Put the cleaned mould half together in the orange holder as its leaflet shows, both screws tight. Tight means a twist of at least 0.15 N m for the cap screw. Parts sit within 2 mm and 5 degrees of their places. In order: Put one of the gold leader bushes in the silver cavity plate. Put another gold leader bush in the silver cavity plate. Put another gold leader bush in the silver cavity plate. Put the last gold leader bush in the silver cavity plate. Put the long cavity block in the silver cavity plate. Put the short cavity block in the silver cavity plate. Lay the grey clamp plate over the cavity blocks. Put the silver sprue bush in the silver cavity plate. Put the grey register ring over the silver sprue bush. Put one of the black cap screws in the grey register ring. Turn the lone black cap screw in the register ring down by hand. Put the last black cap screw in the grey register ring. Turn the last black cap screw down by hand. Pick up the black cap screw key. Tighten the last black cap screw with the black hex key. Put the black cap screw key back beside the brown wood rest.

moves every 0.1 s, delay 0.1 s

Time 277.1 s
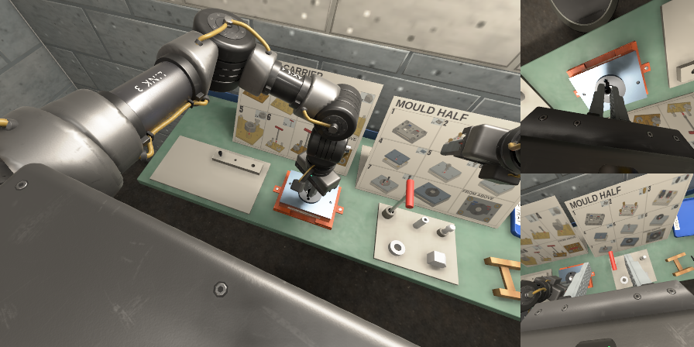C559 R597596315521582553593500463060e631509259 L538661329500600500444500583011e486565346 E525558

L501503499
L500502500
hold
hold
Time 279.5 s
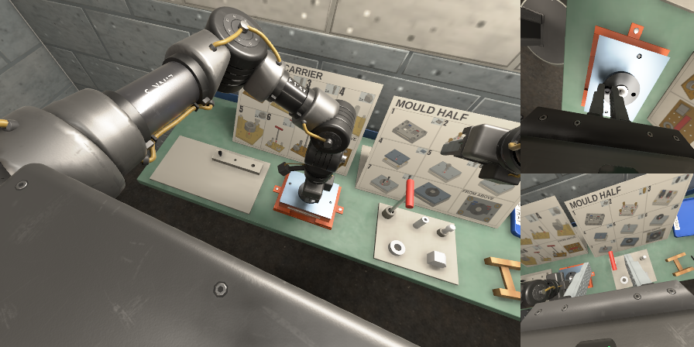C559 R597596315521582553593500463060e631509259 L538669329500600499540500592011e490564344 E525558

L499501500500555500500e508490497
L499501500501554500500e502496499
L499501500500554500500e500502500
L499501500500554500500e500503500
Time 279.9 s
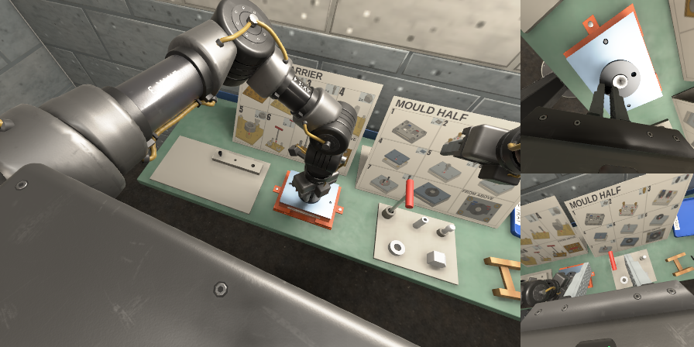C559 R597596315521582553593500463060e631509259 L538669329500600500594500535011e493560343 E525558

L499501500500555499500e501501500
L499501500500555500500e499503500
L499501500500555500500
L499501500500554500500e500500500
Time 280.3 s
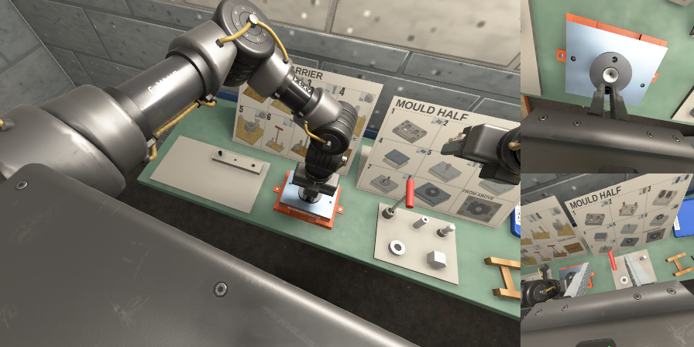C559 R597596315521582553593500463060e631509259 L538669329500600500590500456011e493560343 E525558

L499501500500555500500e497505501
L499501500500554500500
L499501500500555500500e499501500
L499501500500555500500e497504501
